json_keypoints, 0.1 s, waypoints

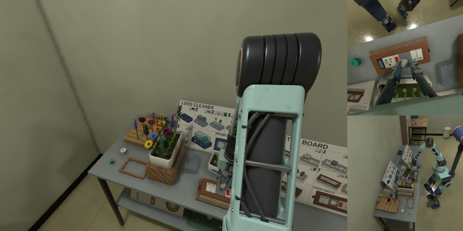R 369 -158 886, 0 0 -100, 44 90 0, 26. Base. Camera 8 123 1536, 81 -11 -57, -14 -99 0
{"arm": {"points": [369.1, -158.2, 1005.8, 359.5, -178.5, 885.7, 379.4, -137.5, 885.9]}, "base": [0.0, 0.0, 0.000]}

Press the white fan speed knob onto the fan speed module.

{"arm": {"points": [366.7, -158.7, 994.8, 362.9, -167.9, 874.8, 371.8, -149.5, 874.8]}, "base": [0.2, 0.4, 0.000]}
